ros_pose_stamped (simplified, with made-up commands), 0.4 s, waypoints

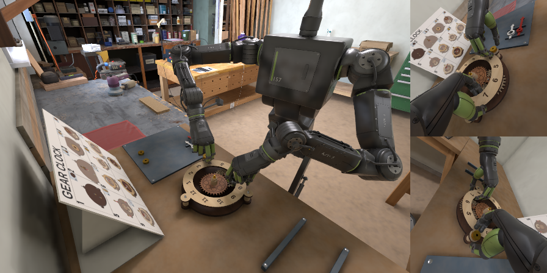R 454 -121 908, 0 0 -100, 46 89 -1, 31, tips 15 23 124, 24 70 125, 6 70 125, -10 41 66, -21 40 59. L 466 47 895, 2 -1 -100, -63 78 -2, 26, tips 15 -27 125, 23 -67 125, 6 -68 125, -10 -43 56, -22 -42 51. Base. Camera 886 252 1362, -63 -55 -54, -67 75 2
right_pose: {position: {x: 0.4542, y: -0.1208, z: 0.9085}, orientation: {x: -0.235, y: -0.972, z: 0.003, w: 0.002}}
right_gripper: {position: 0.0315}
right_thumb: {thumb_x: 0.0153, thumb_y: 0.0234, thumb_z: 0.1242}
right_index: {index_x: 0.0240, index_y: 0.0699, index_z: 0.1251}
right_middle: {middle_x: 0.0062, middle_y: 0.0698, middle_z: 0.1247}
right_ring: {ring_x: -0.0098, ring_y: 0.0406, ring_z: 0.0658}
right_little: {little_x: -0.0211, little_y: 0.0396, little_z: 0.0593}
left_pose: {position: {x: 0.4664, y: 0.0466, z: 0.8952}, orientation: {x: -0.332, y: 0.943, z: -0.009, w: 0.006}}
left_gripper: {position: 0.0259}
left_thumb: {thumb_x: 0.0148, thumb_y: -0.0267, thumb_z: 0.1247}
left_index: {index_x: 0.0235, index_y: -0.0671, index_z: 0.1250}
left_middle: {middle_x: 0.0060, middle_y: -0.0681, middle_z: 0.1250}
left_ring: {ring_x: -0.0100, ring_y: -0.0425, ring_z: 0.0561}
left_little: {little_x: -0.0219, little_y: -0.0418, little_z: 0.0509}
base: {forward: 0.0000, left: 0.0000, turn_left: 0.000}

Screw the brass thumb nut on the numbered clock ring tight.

right_pose: {position: {x: 0.4550, y: -0.1208, z: 0.9093}, orientation: {x: 0.066, y: -0.998, z: 0.000, w: 0.002}}
right_gripper: {position: 0.0284}
right_thumb: {thumb_x: 0.0153, thumb_y: 0.0259, thumb_z: 0.1242}
right_index: {index_x: 0.0240, index_y: 0.0689, index_z: 0.1251}
right_middle: {middle_x: 0.0062, middle_y: 0.0695, middle_z: 0.1245}
right_little: {little_x: -0.0212, little_y: 0.0386, little_z: 0.0593}
left_pose: {position: {x: 0.4662, y: 0.0465, z: 0.8950}, orientation: {x: -0.332, y: 0.943, z: -0.009, w: 0.006}}
left_gripper: {position: 0.0108}
left_thumb: {thumb_x: 0.0171, thumb_y: -0.0420, thumb_z: 0.1212}
left_index: {index_x: 0.0226, index_y: -0.0586, index_z: 0.1231}
left_middle: {middle_x: 0.0059, middle_y: -0.0600, middle_z: 0.1225}
left_ring: {ring_x: -0.0101, ring_y: -0.0428, ring_z: 0.0561}
left_little: {little_x: -0.0215, little_y: -0.0418, little_z: 0.0508}
base: {forward: -0.0001, left: -0.0001, turn_left: 0.000}
